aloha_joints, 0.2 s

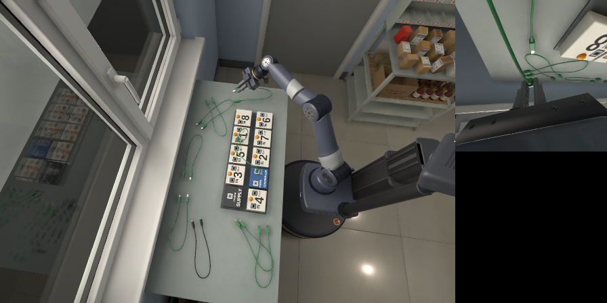R joints 49 52 38 41 75 96, 605 -406 891, 66 22 -72, -45 88 -13, 12. Torso joints 277. Base. Camera 557 402 1935, 5 -38 -93, -99 -13 -1
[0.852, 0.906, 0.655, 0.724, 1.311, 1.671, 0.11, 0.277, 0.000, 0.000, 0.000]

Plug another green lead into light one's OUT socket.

[0.776, 0.872, 0.542, 0.505, 1.443, 1.675, 0.00, 0.277, 0.000, 0.000, 0.000]
